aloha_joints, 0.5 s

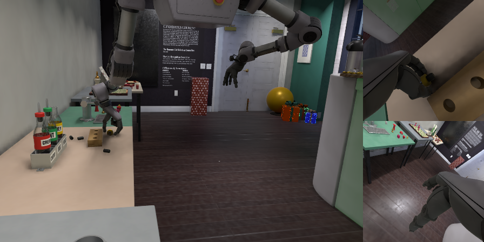R joints -44 62 132 11 -46 54, 336 -388 1040, 0 0 -100, 100 0 0, 96, tips 15 -12 123, 26 105 124, 5 106 125, -16 106 122, -40 102 103. L joints 19 5 54 26 -81 -112, 427 283 782, 6 25 -97, 24 94 26, 41, tips 15 -19 125, 23 -75 126, 5 -75 125, -11 -40 66, -27 -38 59. Torso joints 631. Base. Camera -987 422 1188, 91 -35 -24, -35 -93 3
[0.324, 0.088, 0.948, 0.461, -1.408, -1.962, 0.42, 0.015, -0.019, 0.125, 0.023, -0.075, 0.126, 0.005, -0.075, 0.125, -0.011, -0.040, 0.066, -0.027, -0.038, 0.059, -0.765, 1.089, 2.297, 0.197, -0.811, 0.947, 1.00, 0.015, -0.012, 0.123, 0.026, 0.105, 0.124, 0.005, 0.106, 0.125, -0.016, 0.106, 0.122, -0.040, 0.102, 0.103, 0.631, 0.000, 0.000, 0.000]

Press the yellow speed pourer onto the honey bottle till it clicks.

[0.324, 0.088, 0.949, 0.461, -1.409, -1.961, 0.22, 0.015, -0.029, 0.125, 0.022, -0.064, 0.126, 0.005, -0.065, 0.125, -0.012, -0.040, 0.065, -0.027, -0.038, 0.059, -0.765, 1.089, 2.297, 0.197, -0.811, 0.947, 1.00, 0.015, -0.012, 0.123, 0.026, 0.105, 0.124, 0.005, 0.106, 0.125, -0.016, 0.106, 0.122, -0.040, 0.102, 0.103, 0.631, 0.000, 0.000, 0.000]
